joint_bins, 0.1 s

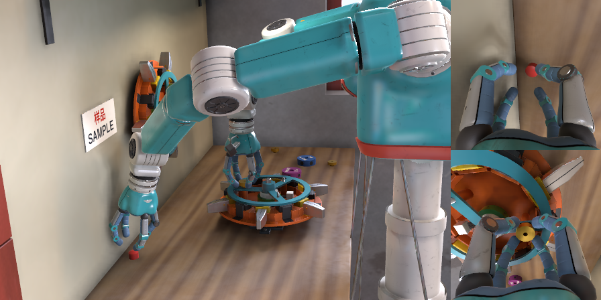R joints 73 31 -89 97 75 -72 132, 398 -82 102, 0 0 -100, 65 -76 0, 30, tips 0 -21 123, 20 0 123, 0 22 123, -23 0 123. L joints 79 21 -112 52 -87 42 -81, 599 157 46, 27 0 -96, -66 -73 -19, 40, tips 0 27 123, 27 0 124, 0 -27 123, -27 0 124. Torso joints 573. Base. Camera 98 1233 592, 24 -93 -29, -97 -24 -5

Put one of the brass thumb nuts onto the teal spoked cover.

132 128 123 129 130 132 87 65 128 127 128 128 128 128 128 128 128 128 128 128 128 128 128 128 128 128 128 81 128 128 128 128 128 128 128 128 128 128 128 128 128 128 128 128
